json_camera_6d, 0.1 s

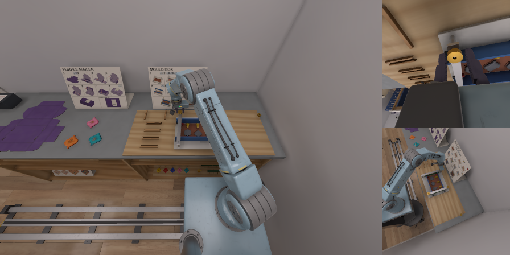R -93 -111 880, 0 59 81, 100 1 -1, 33. Base. Head 0 54. Camera 741, 0 -59 -81
{"arm": {"position": [-0.093, -0.111, 0.880], "rotation": [0.009, -0.810, 0.587, 1.000, 0.006, -0.006], "gripper": 0.033}, "base": [0.000, 0.000, 0.000], "head": [-0.003, 0.942]}

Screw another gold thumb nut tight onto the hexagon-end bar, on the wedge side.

{"arm": {"position": [-0.091, -0.105, 0.876], "rotation": [-0.436, -0.729, 0.528, 0.900, -0.353, 0.255], "gripper": 0.033}, "base": [0.000, 0.000, 0.000], "head": [-0.003, 0.942]}
